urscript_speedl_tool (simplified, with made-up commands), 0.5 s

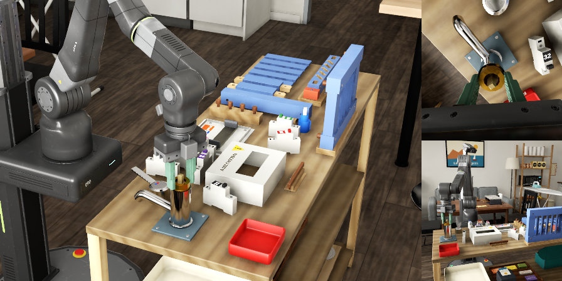R -53 802 1313, 0 100 0, 81 0 58, 41. Base. Camera 1773, 1 47 88, 100 -2 0

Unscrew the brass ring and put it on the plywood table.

speedl(in_tool([0.000, 0.001, 0.000, 0.00, 0.00, 0.21]), a=5)
rq_move(137)
set_base([0.000, 0.000, 0.000])
